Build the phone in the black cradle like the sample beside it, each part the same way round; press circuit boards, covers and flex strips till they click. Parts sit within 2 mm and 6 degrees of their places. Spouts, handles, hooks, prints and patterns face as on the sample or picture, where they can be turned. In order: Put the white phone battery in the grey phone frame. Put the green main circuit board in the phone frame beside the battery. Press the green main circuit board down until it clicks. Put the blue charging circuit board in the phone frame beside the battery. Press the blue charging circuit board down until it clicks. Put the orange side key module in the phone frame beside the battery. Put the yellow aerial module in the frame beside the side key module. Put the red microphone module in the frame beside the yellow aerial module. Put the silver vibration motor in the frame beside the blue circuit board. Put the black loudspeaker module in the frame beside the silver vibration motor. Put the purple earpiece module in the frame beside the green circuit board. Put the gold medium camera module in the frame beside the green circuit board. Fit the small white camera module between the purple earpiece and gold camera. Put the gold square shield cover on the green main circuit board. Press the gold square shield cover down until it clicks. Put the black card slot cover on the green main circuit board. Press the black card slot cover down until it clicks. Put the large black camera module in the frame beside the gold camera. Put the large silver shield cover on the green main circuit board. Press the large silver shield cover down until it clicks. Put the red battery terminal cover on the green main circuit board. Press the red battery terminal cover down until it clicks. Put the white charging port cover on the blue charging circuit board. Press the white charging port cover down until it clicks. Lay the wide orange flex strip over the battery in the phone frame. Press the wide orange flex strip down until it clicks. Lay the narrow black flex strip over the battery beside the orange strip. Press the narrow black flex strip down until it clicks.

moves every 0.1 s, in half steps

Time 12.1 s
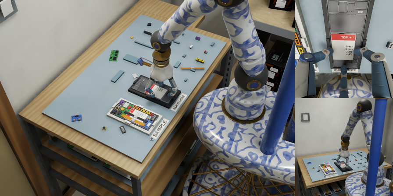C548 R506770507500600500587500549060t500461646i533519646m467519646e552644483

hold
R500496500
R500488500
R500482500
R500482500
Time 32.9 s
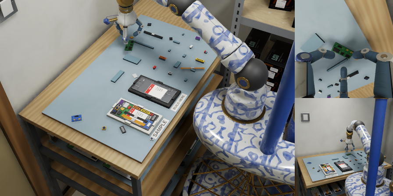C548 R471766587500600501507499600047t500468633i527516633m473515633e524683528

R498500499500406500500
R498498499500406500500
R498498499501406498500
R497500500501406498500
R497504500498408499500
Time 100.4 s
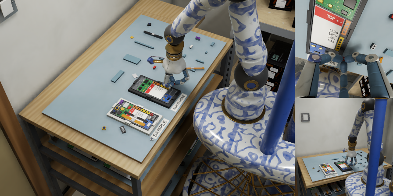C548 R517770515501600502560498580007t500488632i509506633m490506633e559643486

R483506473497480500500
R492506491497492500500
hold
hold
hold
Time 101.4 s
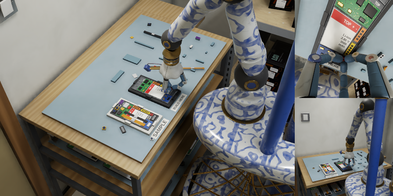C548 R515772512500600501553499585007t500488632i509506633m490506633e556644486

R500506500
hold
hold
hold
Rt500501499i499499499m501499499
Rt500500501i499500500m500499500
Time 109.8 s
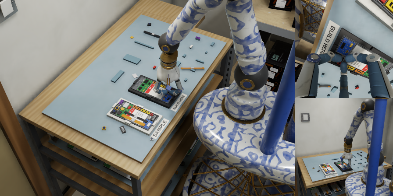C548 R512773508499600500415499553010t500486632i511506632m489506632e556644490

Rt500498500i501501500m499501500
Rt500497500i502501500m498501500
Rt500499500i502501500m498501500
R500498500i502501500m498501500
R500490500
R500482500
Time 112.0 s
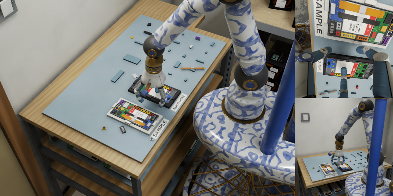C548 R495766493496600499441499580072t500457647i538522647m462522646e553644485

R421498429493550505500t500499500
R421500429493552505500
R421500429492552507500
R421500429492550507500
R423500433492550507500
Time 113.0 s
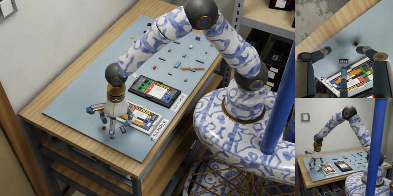C548 R461769462488599495511506599072t500456647i538522647m462522646e532655471

hold
hold
R502500501
hold
hold
R500502500
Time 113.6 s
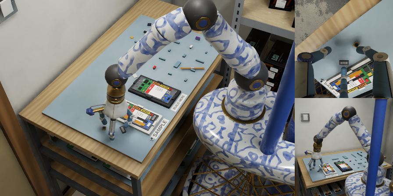C548 R461770462488599495511506599072t500456647i538522647m462522646e532655471

R500504500
R502508501
R500508503500502503500
R500508503
hold
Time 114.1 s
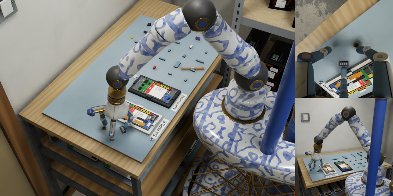C548 R461772462486599495512506599072t500456647i538522647m462522646e531656471

R496502499
R493500497
R485500493
R479500491
R481500492
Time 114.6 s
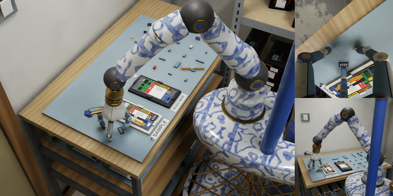C548 R459772461486599495512506599072t500456647i538522647m462522646e529657470

R488500496
R496494499
R502492501
R503490503
R503492503501500498500
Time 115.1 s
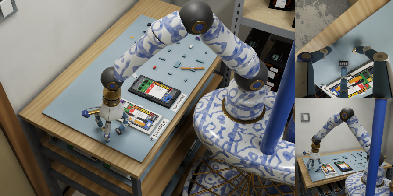C548 R457771461486599495512506599072t500456647i538522647m462522646e529657470

R515492507503500493500
R530494511507500485500
R534496515507500482500
R528500513505500484500
R518500507503500490500
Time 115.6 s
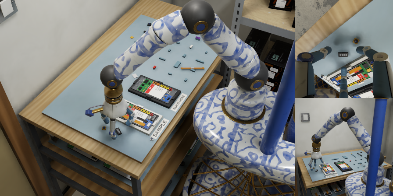C548 R464770464497600500512501599072t500456647i538522647m462522646e530657470

hold
R502500501501500498500
hold
R500498500t500503497i497499497m502499497
R500494500t500507492i493496490m507496490
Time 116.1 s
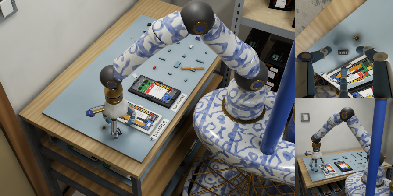C548 R465769464499600501512499599070t500457646i537522646m463521646e530657469

R500488500t500510489i490494487m510495487
R500484500500496500500t500511489i491494490m510495490
R500484500500488500500t500509494i497498495m503498495
R500490500500468500500t500505497i497499498m503498498
R500496500500448500500t500502500m501499499
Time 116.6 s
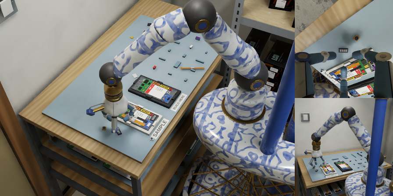C548 R465766464499600501502499600043t500472633i526515633m474515633e531656470

R499498502500428500500t500495505i496498499m504498499
R499498502500416500500t500492504i498499500m502499500
R499500502500410500500t500502498i500499500m500501500
R500500500500408500500i500499500m500500501
R500500500500410500500
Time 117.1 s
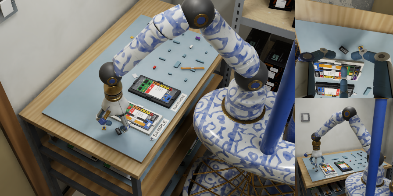C548 R465766464499600500434499575040t500471634i524514632m476514632e530656475

R500500500500410500500
R499500502500410500500
R499498502500408500500
R500498500500408500500
R500500500498408499500
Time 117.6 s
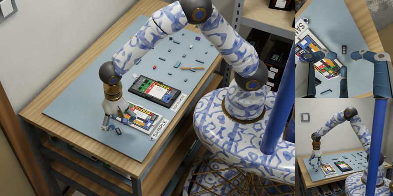C548 R464766464499600500400499502039t500473633i524513632m476514633e530657481

R500500500498410499500
R499500502500408500500
R500500500502408501500
R500500500500408500500e493508531
R500500500500408500500
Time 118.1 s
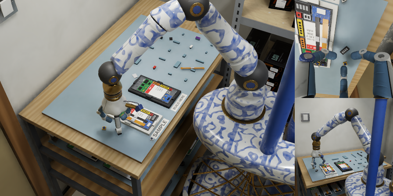C548 R464766464500600500431500428039t500473633i524513632m476514633e528658488

R499500502500408500500
R500500500500408500500
R499502502500408500500
R499510502500412500500
R499518502502418501500
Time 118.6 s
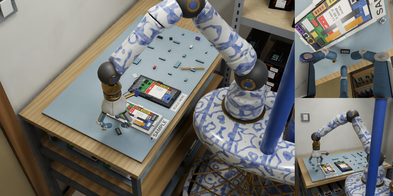C548 R464767464500600500506500400039t500473633i524513632m476514633e526661494

R500526500502434501500
R500530500500452500500
R500528500500474500500
R500520500
hold
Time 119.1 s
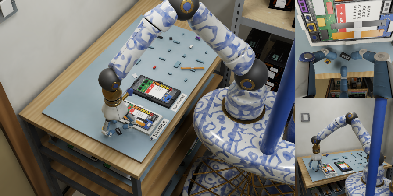C548 R464774464500600500542500409039t500473633i524513632m476514633e522665497

R500504500500500500500
hold
hold
R500502500t500503500i498499501m503498500
R500504500t500508500i493496501m508496500
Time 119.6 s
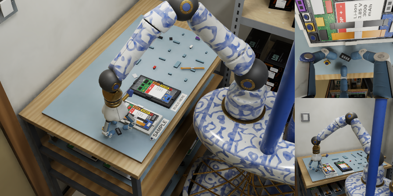C548 R464775464500600500542500409036t500474633i523513633m478513633e522665497

R501510498t500511500i489495500m510494500
R501512498t500500499i498499499m502499499
R501512498t500499499i499500498m501499498
R500508500t500501500i497498500m503498500
R500504500
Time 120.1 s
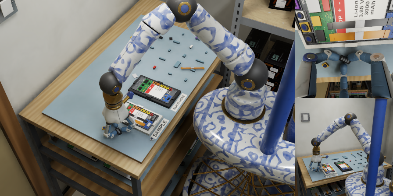C548 R464777464500600500542500409021t500480632i516509632m485509633e521667497

Rt500504500
Rt500501500i499499499m501499499
Ri499500499m502500499
hold
hold
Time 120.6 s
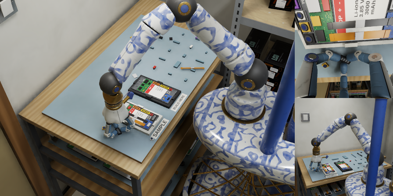C548 R464777464500600500542500409018t500482633i515508633m486508633e521667497

hold
hold
R500498500
hold
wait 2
R500492500t500501499i498499498m502499498
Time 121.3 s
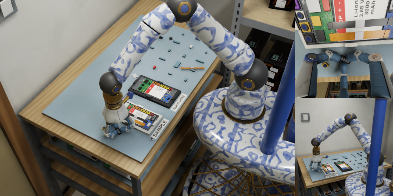C548 R464777464500600500542500409018t500482632i515508633m486508633e521667497

R500482500
R503472503500502500500
R511468509500506500500
R530472524500516500500
R548480539500526497500
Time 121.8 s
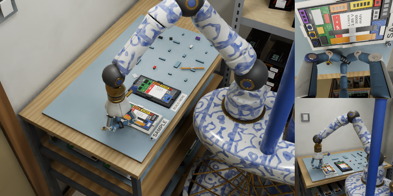C548 R468771467500600500534500406017t500483632i515507632m486507632e526662498

R567488554500534497500
R578496563500540500500
R584500568500544500500
R586500569501546498500
R586500569501544498500
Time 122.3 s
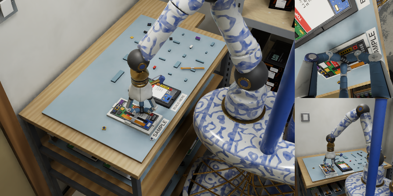C548 R488770484500600500497500400017t500483632i515507632m486507632e543651499

R584500568500544497500
R584500568500544497500
R584500568501544498500
R582498567501542498500
R578500563501540498500
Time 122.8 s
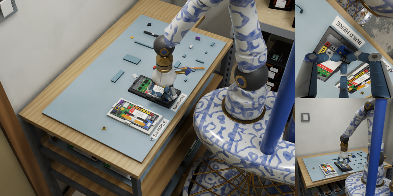C548 R510770502500600500459500409017t500483632i515507632m486507632e559644496

R561502552500532500500
R542504534500524500500
R522506518501512498500
R509506508
R502504501500500497500
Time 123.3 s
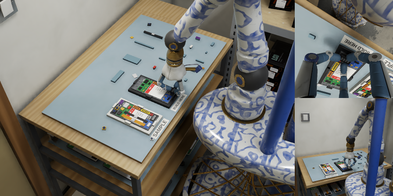C548 R518771508500600500447500415017t500483632i515507632m486507632e564642495

hold
hold
hold
R500502500i497500499
R499504502
R499506502502498501500
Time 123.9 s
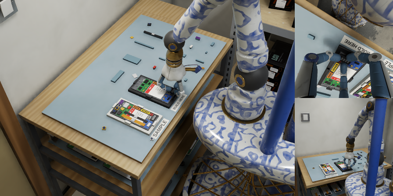C548 R518772508501600500447500415017t500483632i515508632m486508632e563643496

R500508500
R500506500499498502500
R498504499
R500502500500498500500
R500502500
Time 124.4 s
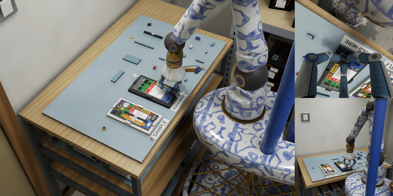C548 R518773508500600500448500414017t500483632i514508632m486508632e563643497

hold
hold
Ri498500499
Rt500499500i500501499m500501499
Rt500495500i504503500m496503500
Rt500493501i506504501m493504501
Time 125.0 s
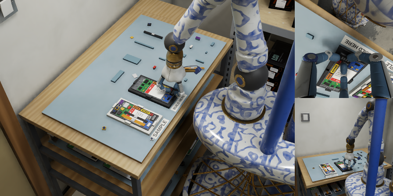C548 R517773508500600500448500414022t500480632i516509632m484509632e562643497

Rm494504501
hold
Ri502501500
hold
R500498500
R500492500
R500488500
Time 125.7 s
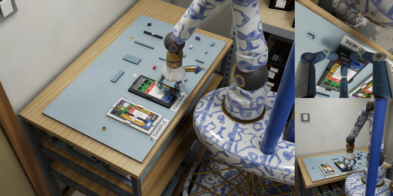C548 R517772508500600500448500414032t500476633i521512633m479512633e563643496

R502484504500504500500
R504484514500508500500
R514490534500518500500
R523496557500530500500
R531498579500542500500
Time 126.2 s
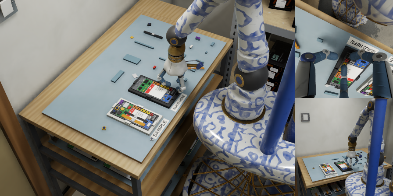C548 R520770515500600500438500422032t500476633i521512633m479512633e566642495

R536500593500548500500
R539500598500552500500
R539500601501554498500
R541498602501554498500
R539500601501552498500
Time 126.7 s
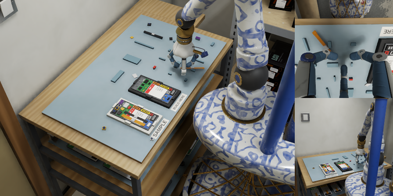C548 R530770540500600499409499458033t500476633i521512633m479512633e568644504

R541500602503554500500e511516547
R540500600503554500500
R540498600501554498500
R538498600501552498500
R539500601503552500500
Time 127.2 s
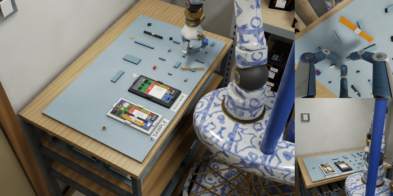C548 R540769567500600499400500505033t500476633i521512633m479512633e569649517

R540500600503552500500
R539500598501552498500
R535502590500548500500
R528506574502538501500
R520510552503528500500
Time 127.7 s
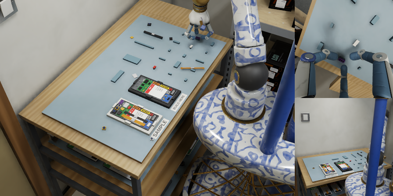C548 R550770590500600499411500546033t500476633i521512633m479512633e570657530

R509512528503516500500
R504512511
hold
hold
hold
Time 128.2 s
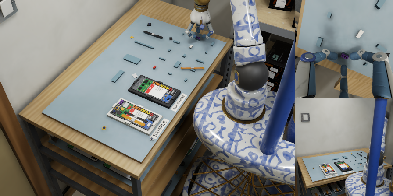C548 R551772594500600500415500553033t500476633i521512633m479512633e569659532

R498502499t500507500i495497500m505497500
R498506499t500512500i490495500m510494500
R500512500t500501499i498499499m501499499
R500514500t500500499i499499499m501499499
R500512500t500502500i496498500m504498500
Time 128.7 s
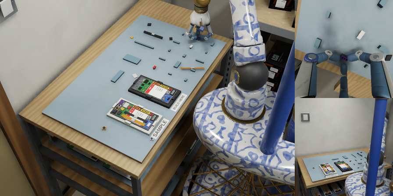C548 R551775594500600500415500553021t500481632i516509632m484509632e569660533

R500508500t500503501i496498501m504498501
R500504500t500504500i496498500m504498500
Rt500501499i499499499m501499499
Rt500501499i499499499m501499499
hold
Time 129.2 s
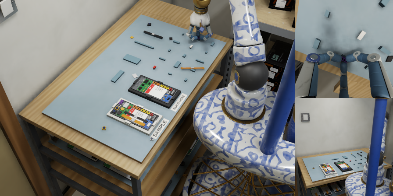C548 R551776594500600500415500553012t500486632i512507632m488507632e569660534

hold
hold
R500498500
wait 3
R500492500i498499499m502499499
R498484499t500501500
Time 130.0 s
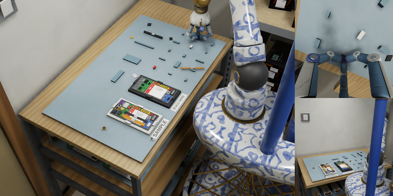C548 R551774594500600500415500553012t500485632i512506632m488507632e569660534

R495476496500498500500
R490474490500494500500
R475480474500482500500
R456488456500470500500
R441494439500458500500
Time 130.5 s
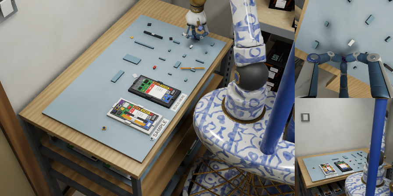C548 R544770587500600501408500539011t500486632i512506632m488506632e568656529

R430498428500452500500
R425500424498448499500
R424500423498446499500
R424500423500446500500
R424498423499446502500
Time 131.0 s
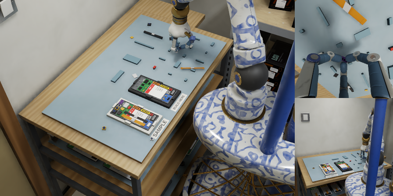C548 R525770568500600501400500492011t500486632i512506632m488506632e563652521

R424498423497446500500
R424500426498448499500
R422500422500446500500
R424500423499446502500
R425498424499448502500
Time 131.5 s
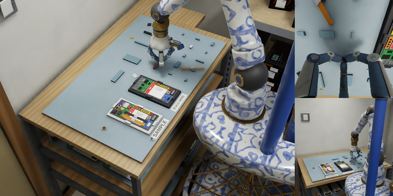C548 R505770547500600500416500446011t500486632i512506632m488506632e556652516

R425500427499448502500
R425500427499448502500
R430500431500452500500
R443502444500462500500
R462508461499474502500
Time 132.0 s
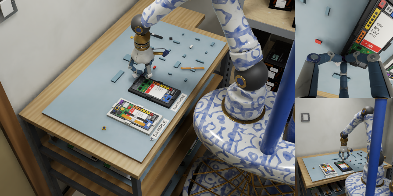C548 R488770530501600500444501417011t500486632i512506632m488506632e548654514

R479508481499484502500
R493506492
R498504499
hold
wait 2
R503502500
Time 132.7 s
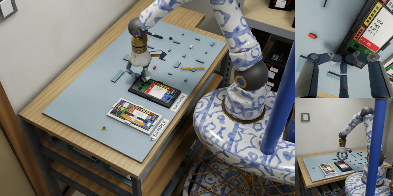C548 R486771529500600500448500414011t500486632i512506632m488506632e546655514

R503504500
R501506498
R500508500
R500508500
R500506500
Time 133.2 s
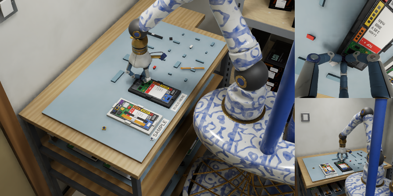C548 R486773528500600500448500414011t500486632i512506632m488506632e545656515

hold
hold
R500500500
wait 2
Ri499500500m501500500
Rt500499500i501500500m499500500
Rt500498500i501501500m499501500
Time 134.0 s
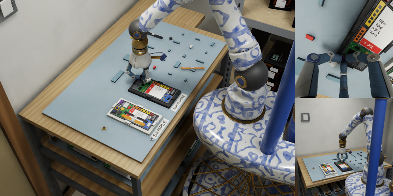C548 R486774528500600500448500414011t500486632i512506632m488506632e545656515

Rt500497500i502501500m498501500
Rt500493500i507504500m493504500
Rt500491500i508505500m492505500
Ri507505500
Ri506504501
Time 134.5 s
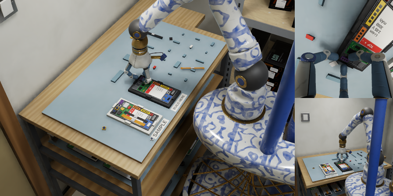C548 R486774528500600500448500414029t500476632i519511632m481511632e545656515

Ri505503501m498501500
R501498498
R501494498
R500488500i502502501
R497484497500498500500i499500500
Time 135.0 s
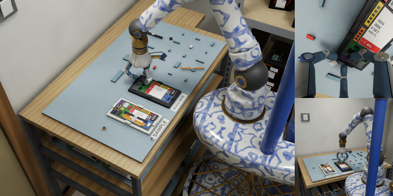C548 R486772528500600500448500414035t500475632i523514632m479512632e546655514

R493482489500496500500i498499500
R482488468500492500500
R470496445500490500500
R456500424500484500500
R448500412500480500500
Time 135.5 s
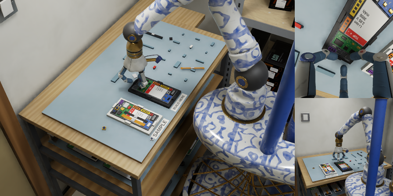C548 R480770518500600500456500410034t500475632i522513632m479512632e542655511

R446500405500480500500e460516483
R445500402500480500500e458518482
R446500405500480500500e456520475
R444498404499480502500
R444498404497480500500
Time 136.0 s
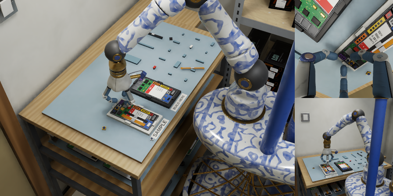C548 R466770493500600501473501404034t500475632i522513632m479512632e531660504

R446500405499480502500
R448502409500480500500
R451504411500482500500
R461512430499486502500
R472518452499490502500
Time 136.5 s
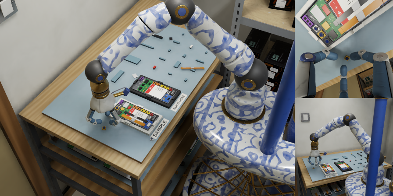C548 R453771470501600500489500401034t500475632i521513632m479512632e519669495

R486518476499494502500
R493514489
R498508499
hold
hold
